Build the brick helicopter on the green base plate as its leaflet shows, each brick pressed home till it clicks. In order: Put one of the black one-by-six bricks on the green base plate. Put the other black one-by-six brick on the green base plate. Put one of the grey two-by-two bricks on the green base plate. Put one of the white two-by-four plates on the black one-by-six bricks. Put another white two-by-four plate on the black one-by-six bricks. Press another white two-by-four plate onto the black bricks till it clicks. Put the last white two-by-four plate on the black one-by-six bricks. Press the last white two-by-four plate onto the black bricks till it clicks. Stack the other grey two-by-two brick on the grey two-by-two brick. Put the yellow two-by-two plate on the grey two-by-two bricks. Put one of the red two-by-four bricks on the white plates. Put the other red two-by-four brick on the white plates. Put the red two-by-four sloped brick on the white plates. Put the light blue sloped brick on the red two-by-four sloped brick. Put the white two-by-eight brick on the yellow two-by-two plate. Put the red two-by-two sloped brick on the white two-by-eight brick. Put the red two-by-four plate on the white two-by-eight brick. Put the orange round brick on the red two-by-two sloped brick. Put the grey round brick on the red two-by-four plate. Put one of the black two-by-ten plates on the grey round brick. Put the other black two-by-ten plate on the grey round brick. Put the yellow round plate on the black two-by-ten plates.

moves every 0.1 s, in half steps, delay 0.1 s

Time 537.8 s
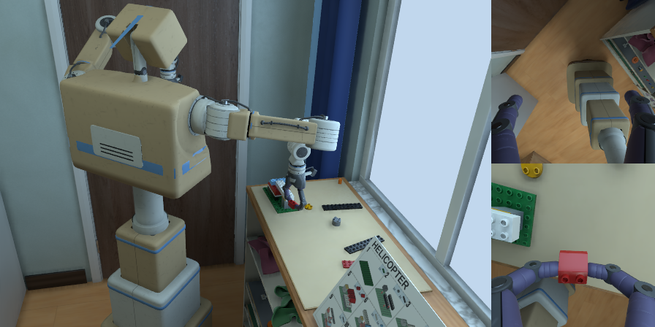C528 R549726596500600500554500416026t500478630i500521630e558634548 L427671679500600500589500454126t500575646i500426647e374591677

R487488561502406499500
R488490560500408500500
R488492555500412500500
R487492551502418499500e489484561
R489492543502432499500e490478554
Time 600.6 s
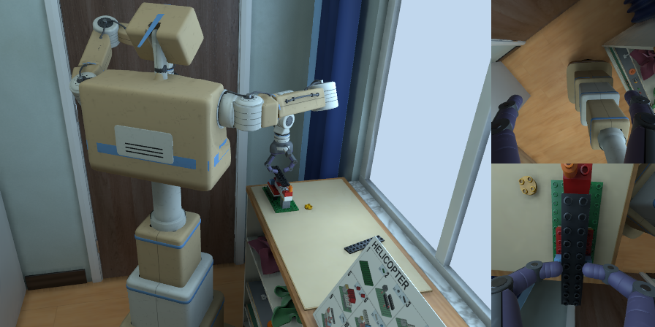C528 R540718642502600501403503476022t500480629i500519630e567624604 L424671683500600500595500470126t500575646i500426647e373591672

R570494419498538501500
R581514408498544501500
R584526404498546501500
R582526405500546500500
R581524408500544500500
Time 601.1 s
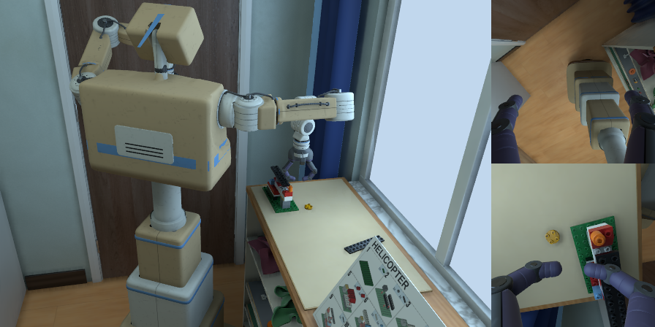C528 R559718622502600500400502510025t500479630i500520630e576625579 L425671683500600500595500470126t500575646i500426647e373591672

R582524405500544500500
R582524405500544500500
R581522408500544500500
R581522408500546500500
R581524408499546498500e483508444
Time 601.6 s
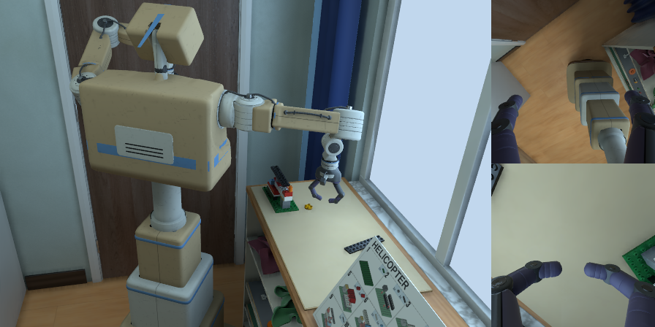C528 R584726596500600499415500552025t500479630i500520630e576629549 L425671683500600500595500470126t500575646i500426647e373591672

R579524409499544498500e485508459
R577522409502542499500e490508472
R569518421502538499500
R561518429499534498500
R548518443499528498500
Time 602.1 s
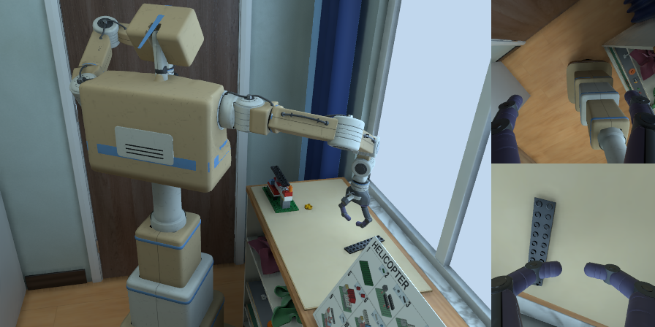C528 R603732575499600500438499579025t500479630i500520630e574630542 L425671683500600500595500470126t500575646i500426647e373591672

R533520460499518498500
R517520478499510498500
R505516491
R498508496
hold
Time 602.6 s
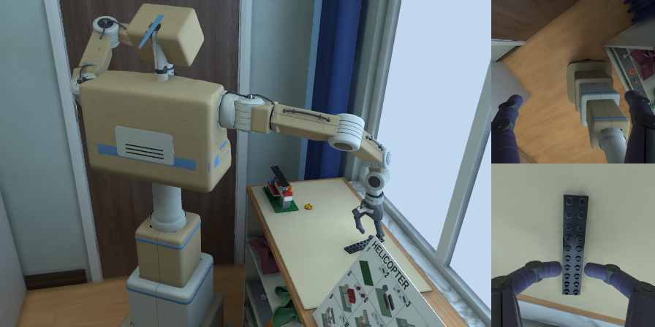C528 R611738566499600500451500587025t500479630i500520630e575631546 L425671683500600500595500470126t500575646i500426647e373591672

hold
hold
R496510500
R496522500
R496524500
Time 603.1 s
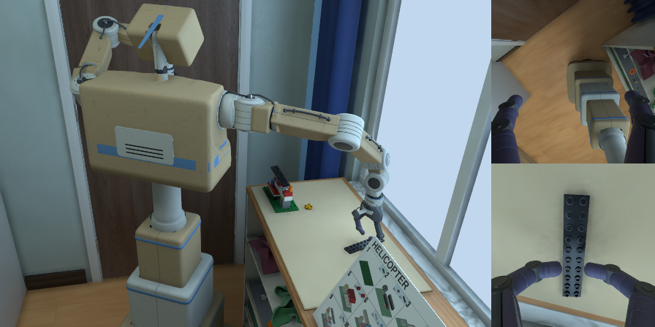C528 R611740566500600500451500587025t500479630i500520630e575631547 L425671683500600500595500470126t500575646i500426647e373591672

R497520499
R497514497
R495508498
R496502500
hold
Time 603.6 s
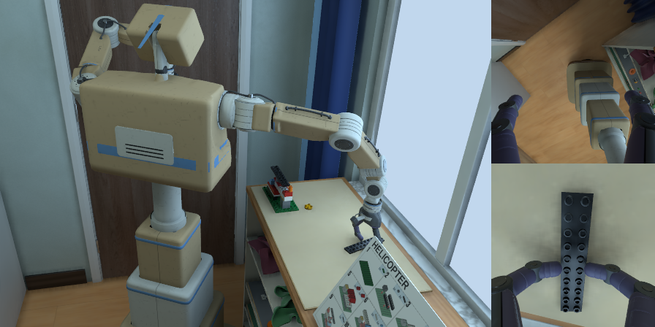C528 R611746566499600500451500587025t500479630i500520630e576633551 L425671683500600500595500470126t500575646i500426647e373591672

hold
hold
Rt500505500i500495500
hold
Ri500495500
Rt500498500i500495500
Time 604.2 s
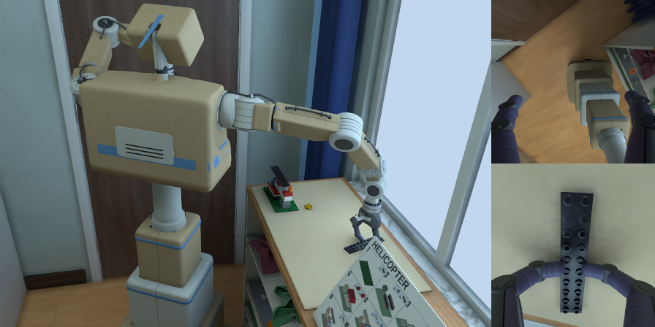C528 R611746566500600500451500587018t500483630i500517631e576633551 L425671683500600500595500470126t500575646i500426647e373591672

Rt500500499i500496498
Rt500504497i500491495
Rt500509495i500488492
Rt500510495i500487492
R497486499t500511495i500485492
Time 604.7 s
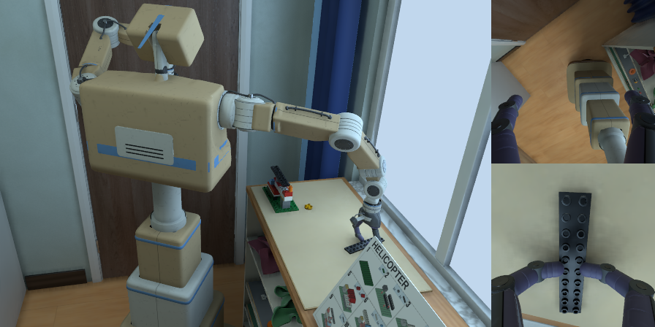C528 R611746566500600500451500587017t500482629i500515630e576633551 L425671683500600500595500470126t500575646i500426647e373591672

R497468499
R492442506502494499500
R481416517502482499500
R461412536500460500500
R440434560498434501500
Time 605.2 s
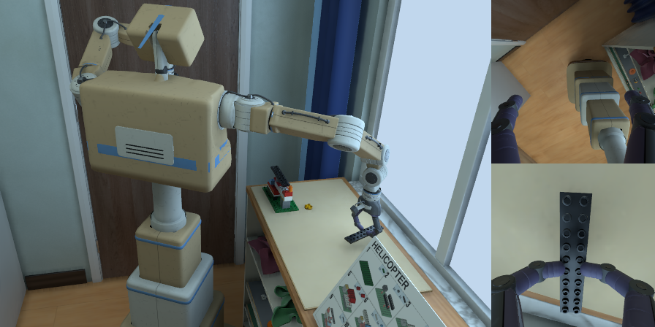C528 R609733569501600501443500582017t500483630i500516631e574630542 L425671683500600500595500470126t500575646i500426647e373591672

R425454579498414501500
R420470588498406501500
R417476587499406503500
R417476587501406502500
R418476584501406502500
